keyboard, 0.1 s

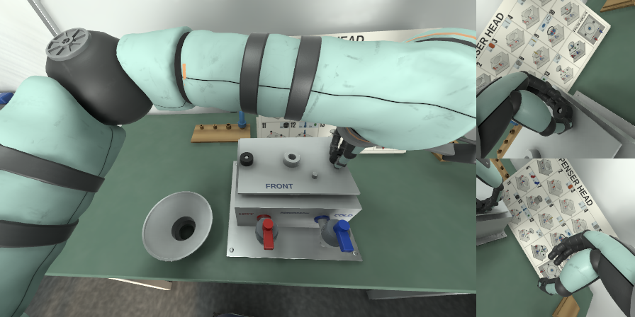R 358 167 219, 0 100 0, -28 0 96, 31, tips 13 17 104, 20 61 105, 6 61 105. L 178 253 220, 0 100 0, -31 0 -95, 21, tips 12 -20 105, 20 -54 106, 5 -53 106. Base. Camera 387, -4 75 66, 100 6 0

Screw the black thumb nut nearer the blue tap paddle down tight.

L> e12 x17 thumb 0 -5 -2 index 0 2 -1 middle 0 2 -1
